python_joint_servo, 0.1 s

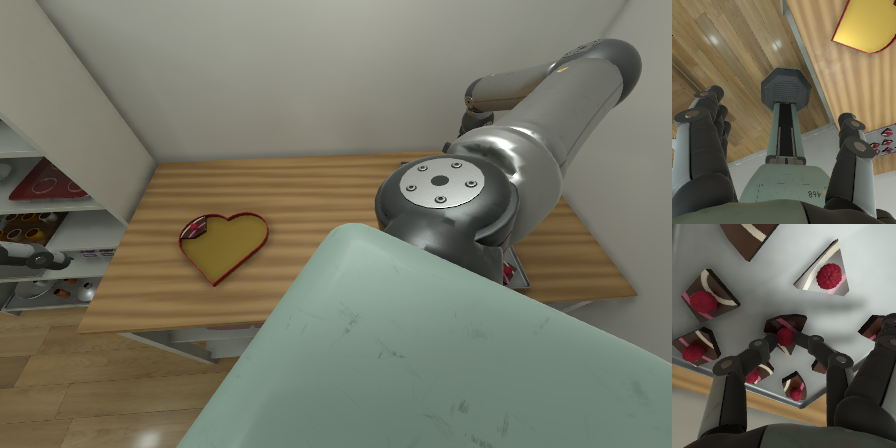R joints 71 113 -113 69 -54 21 -18, 69 -793 833, 0 2 -100, 36 93 2, 16, tips 0 -16 145, 23 102 129, 0 18 147, -23 102 129. L joints 147 19 -109 111 -71 51 -89, 408 48 1226, 0 0 -100, 0 -100 0, 126, tips 0 76 145, 23 -74 147, 0 -74 147, -23 -74 147. Torso joints 748. Base. Head -60 54. Camera 88 -66 1464, 29 -50 -81, -87 -50 0
right.servo_j([1.245, 1.969, -1.973, 1.207, -0.951, 0.365, -0.312])
right.gripper.move(0.016)
right.move_thumb(0.000, -0.016, 0.145)
right.move_index(0.023, 0.102, 0.129)
right.move_middle(0.000, 0.018, 0.147)
right.move_ring(-0.023, 0.102, 0.129)
left.servo_j([2.573, 0.327, -1.906, 1.932, -1.234, 0.888, -1.545])
left.gripper.move(0.126)
left.move_thumb(0.000, 0.076, 0.145)
left.move_index(0.023, -0.074, 0.147)
left.move_middle(0.000, -0.074, 0.147)
left.move_ring(-0.023, -0.074, 0.147)
torso.move(0.748)
base.move(0.000, 0.000, 0.000)
head.move(-1.050, 0.949)

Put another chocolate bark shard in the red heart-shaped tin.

right.servo_j([1.247, 1.969, -1.977, 1.209, -0.948, 0.364, -0.310])
right.gripper.move(0.000)
right.move_thumb(0.000, -0.013, 0.143)
right.move_index(0.023, 0.096, 0.134)
right.move_middle(0.000, 0.010, 0.144)
right.move_ring(-0.023, 0.096, 0.134)
head.move(-1.047, 0.949)
